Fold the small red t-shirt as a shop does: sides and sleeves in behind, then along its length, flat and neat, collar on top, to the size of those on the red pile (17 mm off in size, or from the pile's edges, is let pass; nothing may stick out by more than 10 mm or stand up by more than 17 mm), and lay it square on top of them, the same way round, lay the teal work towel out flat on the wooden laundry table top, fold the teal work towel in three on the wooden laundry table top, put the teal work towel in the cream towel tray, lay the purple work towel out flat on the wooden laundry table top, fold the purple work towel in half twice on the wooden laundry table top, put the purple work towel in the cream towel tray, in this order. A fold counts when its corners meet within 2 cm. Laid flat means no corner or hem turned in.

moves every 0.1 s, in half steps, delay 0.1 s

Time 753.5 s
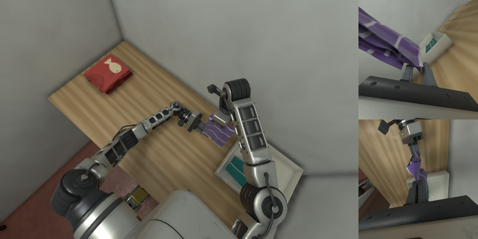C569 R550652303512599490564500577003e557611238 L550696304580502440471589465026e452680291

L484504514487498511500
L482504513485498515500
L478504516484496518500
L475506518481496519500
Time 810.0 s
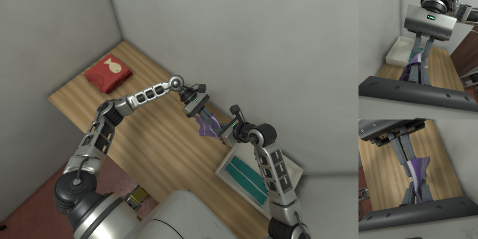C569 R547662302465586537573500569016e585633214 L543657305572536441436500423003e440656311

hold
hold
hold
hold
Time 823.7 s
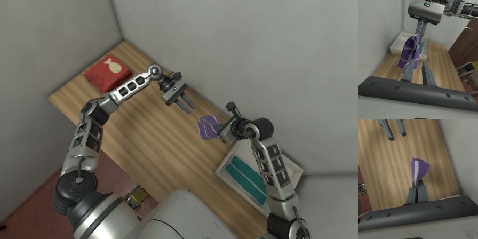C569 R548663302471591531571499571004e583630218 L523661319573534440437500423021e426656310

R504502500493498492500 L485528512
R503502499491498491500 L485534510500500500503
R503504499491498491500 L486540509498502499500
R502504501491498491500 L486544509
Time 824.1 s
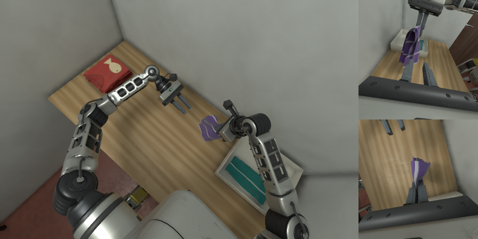C569 R549664302477594524569499572004e581628221 L518668322573534440437500423024e424658309

R504504500494498490500 L490546506
R503504499494496490500 L493546505
R503504499491496491500 L495544504499498497500
R503504499491498491500 L497542501
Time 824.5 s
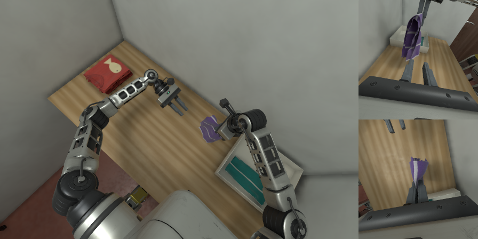C569 R550665302483597518567498574004e578626224 L516678323572533440436500423024e424661307

R502504501491498491500 L498542499
R504504500491498491500 L501542498
R502502501493498492500 L500542500
R503502499493498492500 L498538499
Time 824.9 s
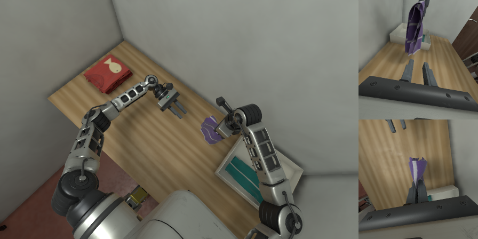C569 R550666302489599512566498575004e575624227 L516686323573532440437500423024e425664305

R503504499493498492500 L499536497
R503504499492498494500 L501536498498500499500
R502502501494498495500 L501534498
R502502501494498495500 L501530498
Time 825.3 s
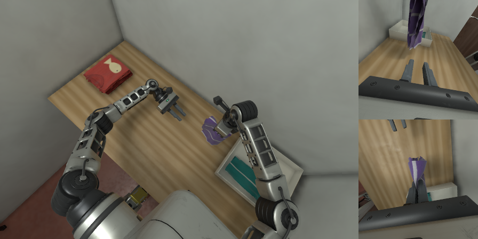C569 R551666302494600506565499576004e572623230 L516694323573531440437500423024e427666304

R503502499495498493500 L499526497
R500502500496498495500 L501524498
R502502501497498496500 L501522498
R503502499497498496500 L501518498
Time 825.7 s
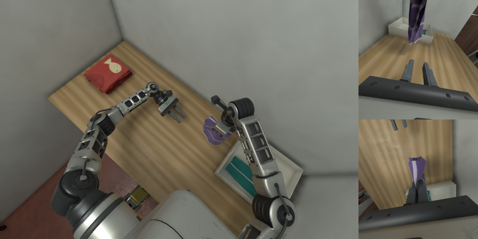C569 R551667302499600502564499577004e570622232 L516700323573531440437500423024e429668303

L500510500
R500500500498500499500 L500504500
hold
hold
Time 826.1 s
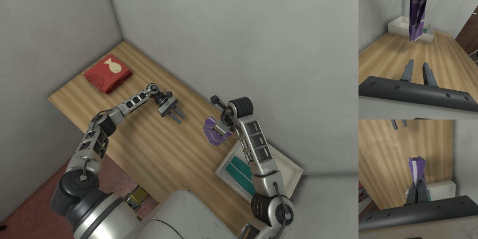C569 R551667302500600501564499577004e569621232 L516702322573531440437500423024e430669302

hold
hold
hold
L501500503
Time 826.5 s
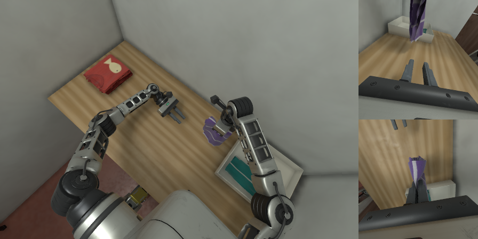C569 R551667302500600501564499577004e569621232 L516702322573531440437500423024e430669302

hold
hold
hold
R504504505501500498500
R508508511
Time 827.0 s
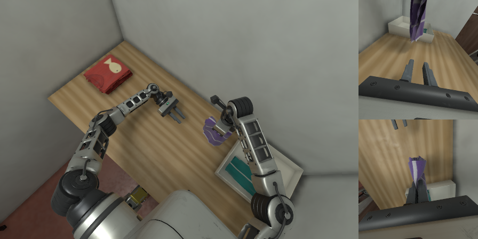C569 R552667302500600501564499577004e569621232 L516702323573531440437500423024e430669303

R509510514503500499500
R510510512504500497500
R510512512504500497500
R510514512504500497500
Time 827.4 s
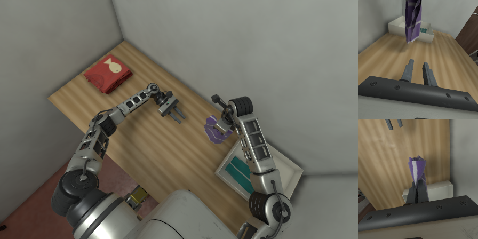C569 R554669305502600503564497577004e568622233 L516702323573531440437500423024e430669303

R508516511504500497500
R506516510504500497500
R505518507504500497500
R504520505504500497500
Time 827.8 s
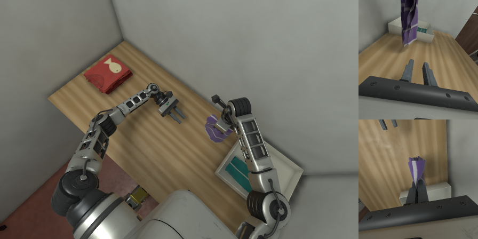C569 R555673307504600505564494577004e567623234 L516702323573531440437500423024e430669303

R502522501
R497524496501500498500
R493524492504500497500
R492526489
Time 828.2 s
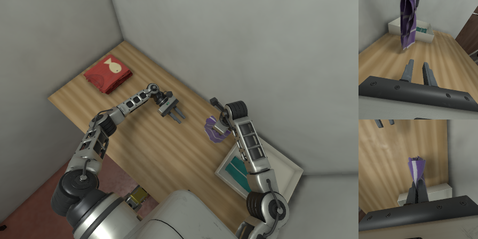C569 R555677307505600506564492577004e568626233 L516702323573531440437500423024e430669303

R491524486
R488520485501498498500
R483516480
R483516477
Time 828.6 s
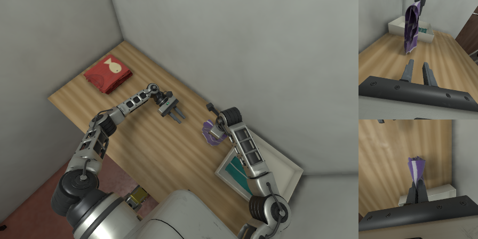C569 R553683304506599508563490577004e571629231 L516702323573531440437500423024e430669303

R480514478500500500500
R480514478
R481512476503500499500
R483512477
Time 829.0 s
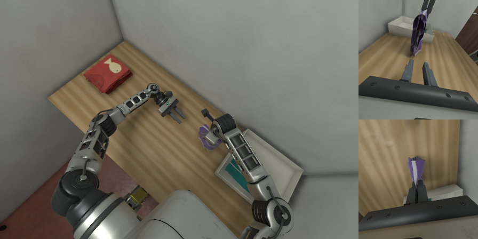C569 R548686299507599509563489577004e573630228 L516702323573531440437500423024e430669303

R483514477
R482514479501500498500
R483512477
R483510477
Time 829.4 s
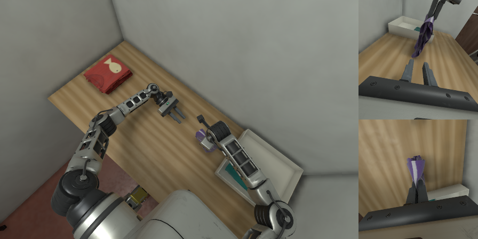C569 R545689294508599510563487577004e576632226 L516702323573531440437500423024e430669303

R482510479
R483510480
R483510480
R483510480
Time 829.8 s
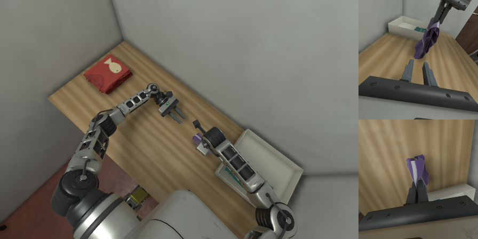C569 R541691290508599510563487577004e577633224 L516702323573531440437500423024e430669303

R485510481
R485510481
R486510484
R488508485
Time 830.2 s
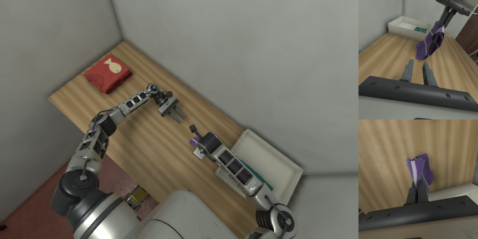C569 R537693285508599510563487577004e578635223 L516702323573531440437500423024e430669303

R487508486
R487506486
R489506487
R491506486
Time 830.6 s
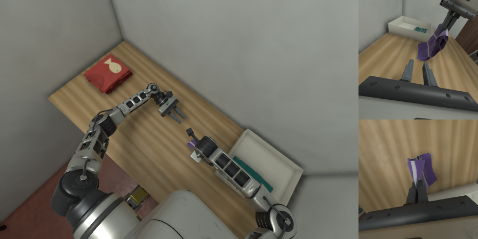C569 R535695282508599510563487577004e578636223 L516702323573531440437500423024e430669303

R492506489
R493504492
R496502495
hold
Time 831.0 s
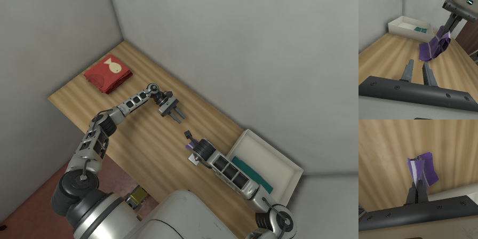C569 R533696280508599510563487577004e578637222 L516702323573531440437500423024e430669303

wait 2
R500500500
L498500499
R502498501 L497502494500498500500
R503496504 L494506486500496500500
R504494505 L491508479498492499500
